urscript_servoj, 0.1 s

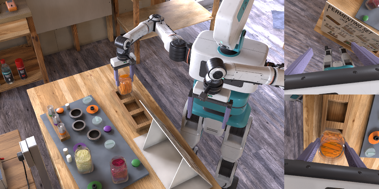R joints 96 140 -89 132 -90 97 -59, 119 -517 125, 0 0 -100, 78 -63 0, 76. L joints 128 9 -97 71 -54 101 -117, 440 17 374, 0 0 -100, 0 -100 0, 128. Torso joints 408. Base. Camera 1362 165 1374, -66 -30 -69, -41 91 -1
servoj([1.6795, 2.4445, -1.5548, 2.3078, -1.5774, 1.6882, -1.0284]) # right
rq_move(104) # right
servoj([2.2381, 0.1601, -1.6939, 1.2405, -0.9410, 1.7709, -2.0360]) # left
rq_move(0) # left
set_torso([0.408])
set_base([0.000, 0.000, 0.0000])

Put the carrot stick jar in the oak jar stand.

servoj([1.6786, 2.4361, -1.5645, 2.3010, -1.5837, 1.6806, -1.0257]) # right
rq_move(124) # right
servoj([2.2380, 0.1616, -1.6939, 1.2419, -0.9412, 1.7702, -2.0361]) # left
set_base([0.000, 0.000, -0.0001])
